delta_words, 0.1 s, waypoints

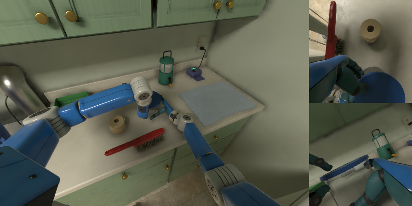R -19 553 550, -95 26 17, 10 -26 96, 96, tips 16 -31 112, 22 124 112, 4 125 113. L -46 491 484, 16 58 80, 11 -82 56, 26, tips 15 -26 124, 21 -68 125, 5 -67 125. Base. Camera 589, 0 69 72, 100 0 0

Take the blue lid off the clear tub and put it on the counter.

R right 0 tipaway 0t500503502i500493505m500494504 L right 0 tipaway 0 close 1t500498500i500502500m500502500 B501500500
